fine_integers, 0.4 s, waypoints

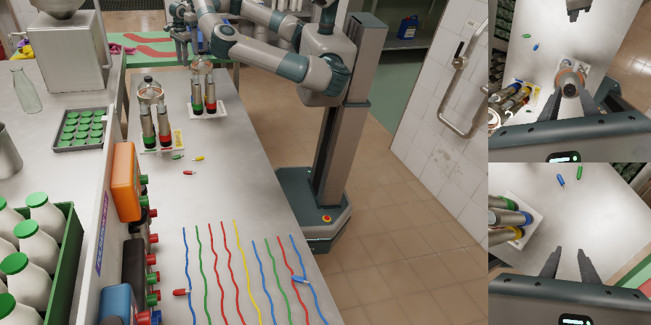R 683 -348 178, 0 0 -100, 62 -78 0, 41. L 578 -143 322, 0 0 -100, -79 -61 0, 41. Base. Camera 531 1359 888, -9 -77 -64, -100 9 4
68321,-34753,17775,-29663,-10323,18,4092,57819,-14259,32172,28186,-13861,-52,4094,0,0,0

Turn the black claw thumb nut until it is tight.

68324,-34759,17761,-29664,-10324,-17,4092,57823,-14202,32063,30134,-9040,31,4094,-39,75,3
